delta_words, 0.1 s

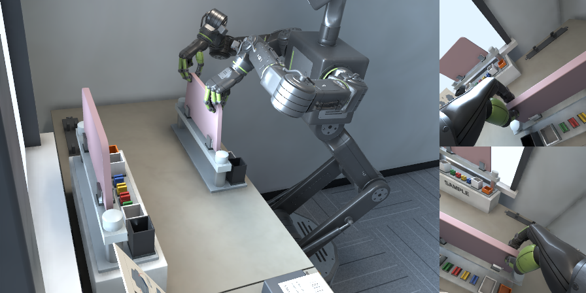R -37 620 1430, 11 97 -22, -92 2 -39, 10, tips 15 32 124, 24 56 126, 8 57 125, -10 43 56, -22 42 51. L 51 621 1222, 1 100 1, 92 -1 39, 10, tips 12 -33 124, 19 -58 125, 4 -58 125, -10 -43 56, -22 -42 51. Base. Camera 879, 5 53 85, 99 -10 0

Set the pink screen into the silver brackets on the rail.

R right 1 down 2 near 1 close 10t500504499i499498499m499499500r500500500l500500500 L down 1 near 2 tipaway 0 close 10t502496499i503502499m501501500r500500500l500500500 B500500500
